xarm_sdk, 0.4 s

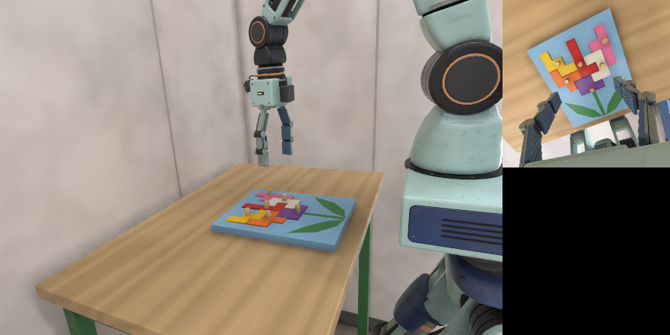R 398 -88 988, 0 0 -100, -15 -99 0, 100. Base. Camera 80 633 1196, 46 -84 -29, -89 -45 -8
arm.set_servo_cartesian([397.6, -88.2, 987.9, 180.0, 0.1, -8.5])
arm.set_gripper_position(615)
base.move(0.0, 0.0, 0.0)

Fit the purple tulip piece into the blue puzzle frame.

arm.set_servo_cartesian([405.7, -88.7, 994.7, 180.0, 0.0, -8.4])
arm.set_gripper_position(849)
base.move(0.0, 0.1, 0.0)
